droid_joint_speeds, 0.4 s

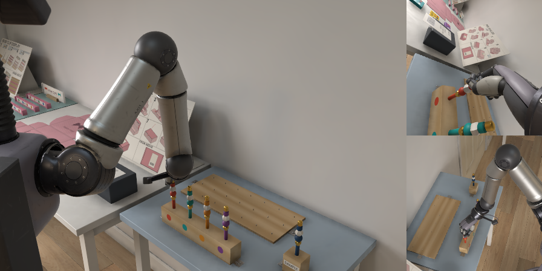R joints 152 23 -32 138 -59 46 6, 393 -257 126, 24 8 -97, 92 29 25, 0, tips 29 55 86, 17 35 53, 5 34 54, -8 31 50. Torso joints 785. Base. Camera -625 -527 764, 90 16 -41, 17 -99 -1

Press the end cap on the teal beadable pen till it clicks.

[0.17, -0.22, -0.40, 0.03, -0.52, 0.17, 0.45, 1.00, 0.000, 0.000, 0.000, 0.000, 0.000, 0.000, -0.003, 0.000, 0.000, 0.000, 0.000, 0.000, 0.003, 0.000, 0.000, 0.000]
